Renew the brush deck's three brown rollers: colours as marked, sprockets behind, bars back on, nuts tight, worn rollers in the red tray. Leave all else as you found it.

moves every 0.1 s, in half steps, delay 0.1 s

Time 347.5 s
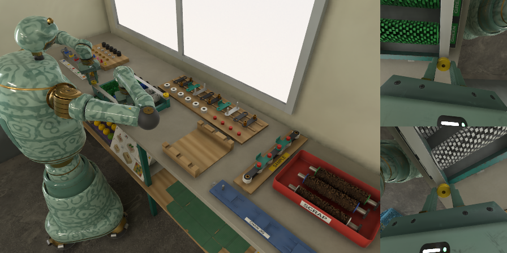C541 R423701511500600501597500526031e457657448 L353701583500600499407499463031e292643621

R498498498498620500500 L500500502500618498500e498474500
R498498498498622500500 L500500502500618498500
R498498498498620500500 L500500502500618498500
R498498498498618500500 L500500502499618496500
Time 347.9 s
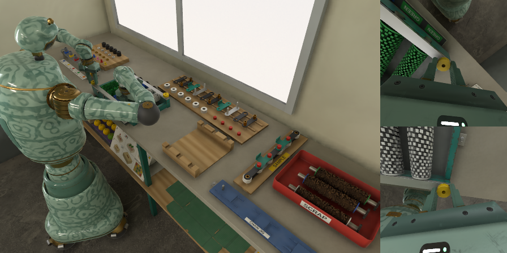C541 R423701511500600501580500441031e458651448 L353701583499600500413499549031e293639621

R498498498498620500500 L502500502499618496500
R496498499498620500500 L502500502499618496500e501478496
R496498499498618500500 L502500502497616496500
R496498499498620502500 L502500500497618496500
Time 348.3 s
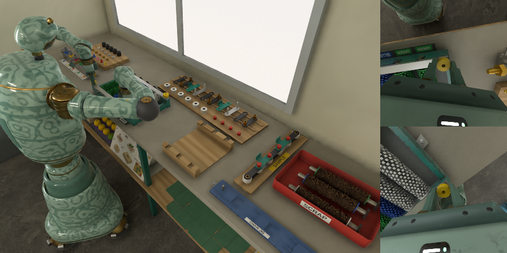C541 R423701511501600501504501400031e458646447 L353701583499600500484500599031e293634620

R496498499498620502500 L504500499498618498500
R496498501498618500500 L504500499498616498500
R496498501498620500500 L504500499498618498500
R496498501500620502500 L502500498498618498500e502480498
